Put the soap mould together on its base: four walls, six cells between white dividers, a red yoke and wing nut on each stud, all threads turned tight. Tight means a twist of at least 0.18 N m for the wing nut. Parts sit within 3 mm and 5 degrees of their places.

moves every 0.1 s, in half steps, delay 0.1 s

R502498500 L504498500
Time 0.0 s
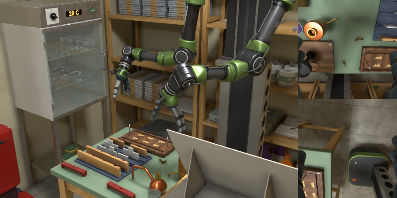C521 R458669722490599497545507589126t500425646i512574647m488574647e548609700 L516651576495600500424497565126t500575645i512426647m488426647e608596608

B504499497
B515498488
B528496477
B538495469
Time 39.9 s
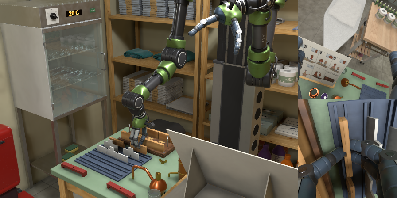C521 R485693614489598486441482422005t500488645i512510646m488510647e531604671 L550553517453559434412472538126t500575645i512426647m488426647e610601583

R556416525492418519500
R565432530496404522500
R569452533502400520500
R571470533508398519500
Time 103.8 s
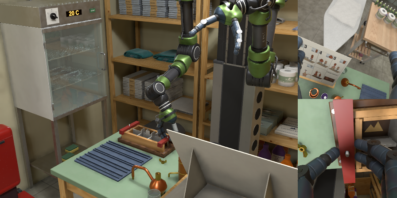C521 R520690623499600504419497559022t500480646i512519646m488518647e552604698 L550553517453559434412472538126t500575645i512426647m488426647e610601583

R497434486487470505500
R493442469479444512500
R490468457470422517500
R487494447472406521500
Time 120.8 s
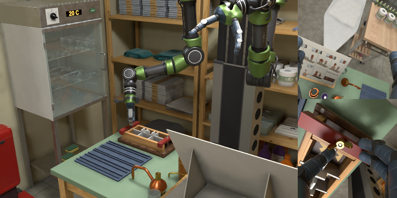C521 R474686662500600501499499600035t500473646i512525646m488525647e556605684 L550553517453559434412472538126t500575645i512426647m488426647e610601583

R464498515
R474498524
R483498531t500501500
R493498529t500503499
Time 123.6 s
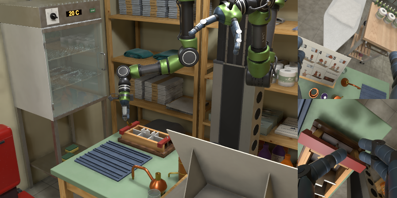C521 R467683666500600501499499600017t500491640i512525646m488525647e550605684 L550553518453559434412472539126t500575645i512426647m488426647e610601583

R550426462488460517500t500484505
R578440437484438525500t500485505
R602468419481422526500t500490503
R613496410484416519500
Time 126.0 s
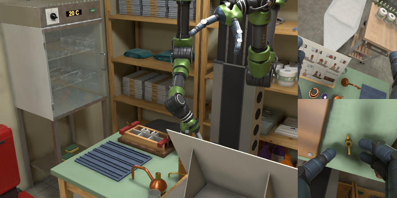C521 R545699611500600500402500520034t500474646i512525646m488525647e543605691 L550553517453559434412472538126t500575645i512426647m488426647e610601583

R500528502500502500500t500505500i500495500m500494500
R500538502t500505500m500494500
R500536500t500505500i500495500m500494500
R500524502t500505500i500495500m500494500
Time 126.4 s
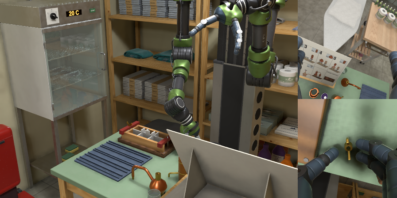C521 R545704611500600500402500520024t500479646i512521646m488520647e543606689 L550553517453559434412472538126t500575645i512426647m488426647e610601583

Rt500505500i500495500m500494500
Rt500505500i500495500m500494500
Rt500505500i500495500m500494500
Rt500505500i500495500m500494500
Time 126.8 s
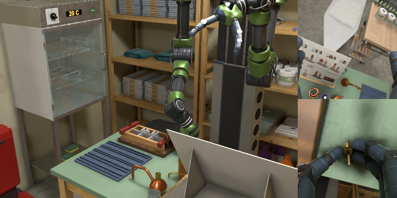C521 R545706611500600500402500521013t500485646i512515646m488514647e543606687 L550553517453559434412472538126t500575645i512426647m488426647e610601583

Rt500505500i500495500m500494500
Rt500505500i500495500m500494500
Rt500501499i500499500m500498499
Rt500504498i500497499m500496498
Rt500507497i500495498m500494497
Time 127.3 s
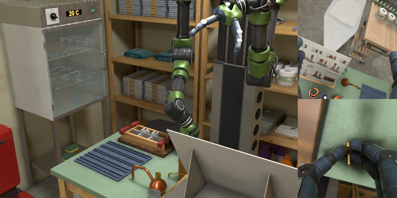C521 R545706611500600500402500521006t500487646i512511647m488510647e543606687 L550553517453559434412472538126t500575645i512426647m488426647e610601583

hold
Rt500507497
Ri500495498m500494498
hold
R500492504498500500500
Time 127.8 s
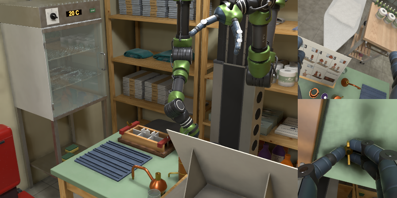C521 R545706611500600500402500521005t500489645i512511647m488509647e543606687 L550553517453559434412472538126t500575645i512426647m488426647e610601583

R497476506496498500500
R485448513490492501500
R464416523478482504500
R444396535475472506500
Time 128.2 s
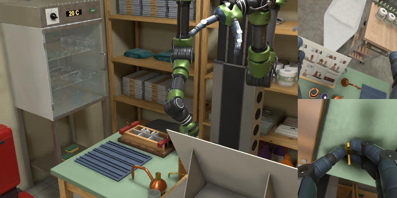C521 R544702612500600498402501519005t500489645i512510647m488510647e544605690 L550553517453559434412472538126t500575645i512426647m488426647e610601583

R430388542481464508500
R417404544497458508500
R403438545518456506500
R410474538528462501500
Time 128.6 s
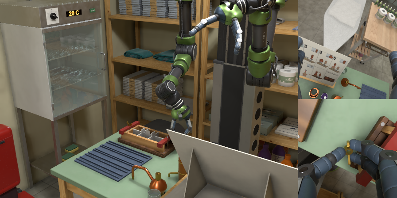C521 R533685618499599486400499500005t500489645i512510647m488510647e550604701 L550552518453559434412472539126t500575645i512426647m488426647e610601583

R433504526524474498500
R462516517516486500500
hold
hold
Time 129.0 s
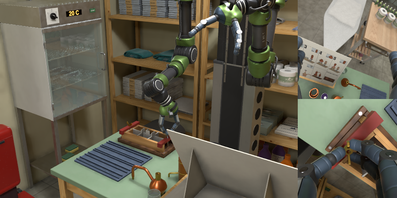C521 R520683623500600498402500482005t500489645i512510647m488510647e547605692 L550553517453559435412472538126t500575645i512426647m488426647e610601583

hold
hold
hold
hold
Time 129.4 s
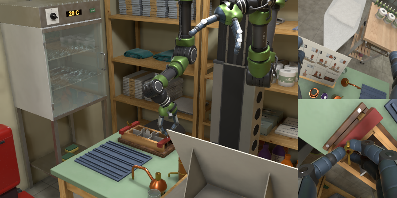C521 R520684624500600500402500481005t500489645i512510647m488510647e547605691 L551553518453559434412472538126t500575645i512426647m488426647e610601583

hold
R502500500500494500500
R504502500500488500500
R504504500
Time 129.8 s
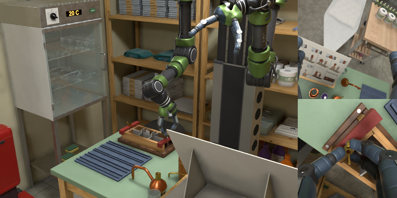C521 R520684623500600500402500481005t500489645i512510647m488510647e546605691 L550553517453559434412472538126t500575645i512426647m488426647e610601583

R502506500
R502508502
R500508502
R500508502
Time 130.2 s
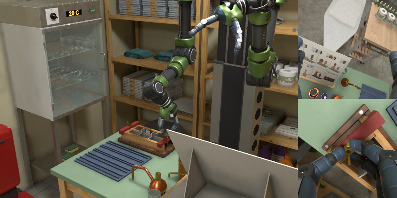C521 R520685623500600500403500476005t500489645i512510647m488510647e546605690 L550553517453559434412472538126t500575645i512426647m488426647e610601583

R500506500500502502500
R502506500500518502500
R502504500500538500500
R502504502500552500500
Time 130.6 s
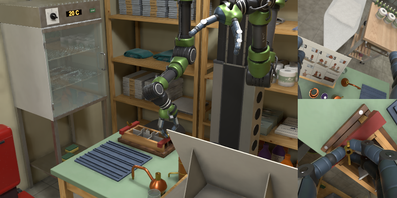C521 R520686623499600500402499479004t500489645i512510647m488510647e546605690 L550553517453559434412472538126t500575645i512426647m488426647e610601583

R500502500498558500500
R500500500498558500500
R500498500498558500500
R500498500500558500500
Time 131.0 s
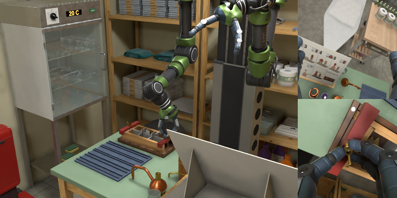C521 R520687623499600500401499511004t500488645i512510646m488510647e548605693 L550553517453559434412472538126t500575645i512426647m488426647e610601583

R500500500500556500500
R500500500498540500500t500506498i500496498m500492497
Rt500504499i500498499m500494497
hold
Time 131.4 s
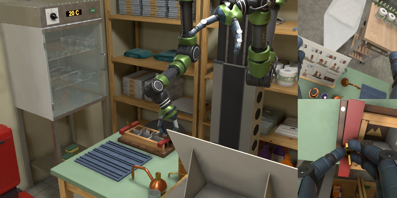C521 R520687623500600501409500542004t500489645i512509646m488510647e551604697 L550553517453559434412472538126t500575645i512426647m488426647e610601583

hold
Rt500505498m500493497
Rt500506498i500497498
R502498500502500500500t500503499i500498499m500496499
R500498500t500499500i500500501m500500501
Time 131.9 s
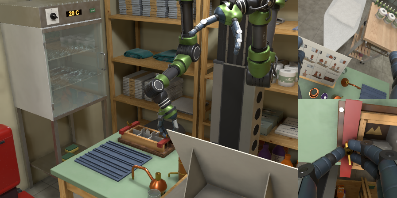C521 R520687623500600500410500544005t500488645i512509646m488510647e552604698 L550553517453559434412472538126t500575645i512426647m488426647e610601583

Rt500498500i500502500m500502500
Rt500497500i500503500m500503499
Rt500496500i500504500m500504499
Rt500492500i500508500m500508500
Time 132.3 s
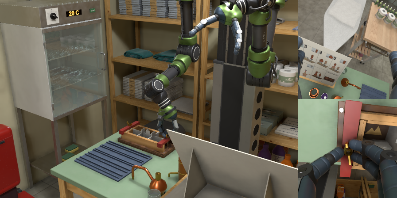C521 R520687623500600501410499544010t500486646i512512646m488513647e551604697 L550553517453559434412472538126t500575645i512426647m488426647e610601583

Rt500489500i500512500m500512500
hold
Ri500507500
hold
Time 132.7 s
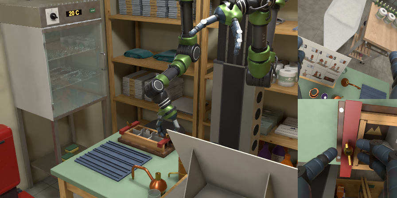C521 R520687623500600501410499544031t500475646i512523646m488524647e552604697 L550553517453559434412472538126t500575645i512426647m488426647e610601583

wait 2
R500498504
R498498504
R493496505
R491492507
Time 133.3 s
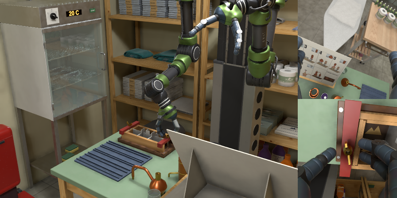C521 R520687623500600501410499544034t500474646i512525646m488525647e552604697 L550553517453559434412472538126t500575645i512426647m488426647e610601583

R484492502
R475496492
R465498489
R458498496
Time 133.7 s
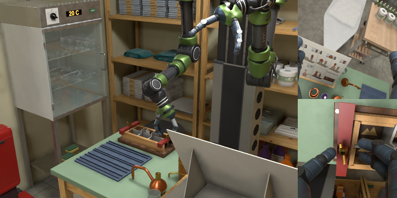C521 R517686623500600501410500544034t500474646i512525646m488525647e551604696 L550553517453559434412472538126t500575645i512426647m488426647e610601583

R461498512
R467500527
R484500541
R502500544t500503499
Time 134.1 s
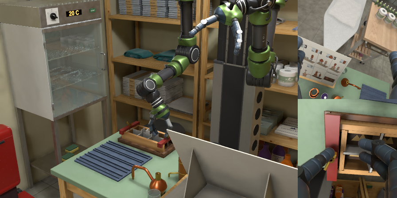C521 R511686623500600501410500544037t500471646i512525646m488525647e550605693 L550553517453559434412472538126t500575645i512426647m488426647e610601583

R520500540t500504499
R537500530
R545500512
R547500492
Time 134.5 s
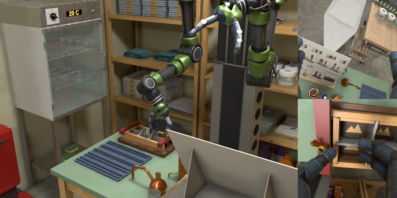C521 R512686629500600500410500545032t500476645i512525646m488525647e554604696 L550553517453559434412472538126t500575645i512426647m488426647e610601583

R534502475
R522502462t500496501
R500502458t500495501
R479498462t500494501
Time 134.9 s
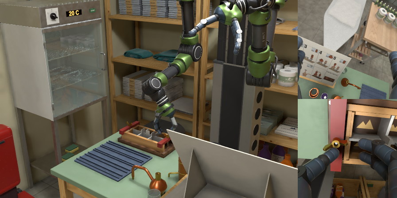C521 R518686627500600501410499544030t500478644i512525646m488525647e554604698 L550553518453559434412472539126t500575645i512426647m488426647e610601583

R464498475t500495501
R459498492
R460498514
R469498531t500502500
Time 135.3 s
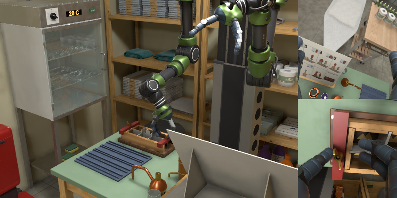C521 R513686622500600501410500544038t500470646i512525646m488525647e550605693 L550553517453559434412472538126t500575645i512426647m488426647e610601583

R486500541t500503500
R506500545t500505499
R525500538t500506499
R540500528t500505499
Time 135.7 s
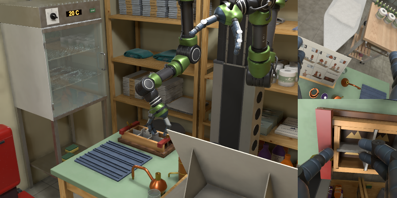C521 R510686627500600500410500544038t500470646i512525646m488525647e552605694 L550553517453559434412472538126t500575645i512426647m488426647e610601583

R545500510t500503500
R545502490
R535502473t500498501
R520502462t500496501
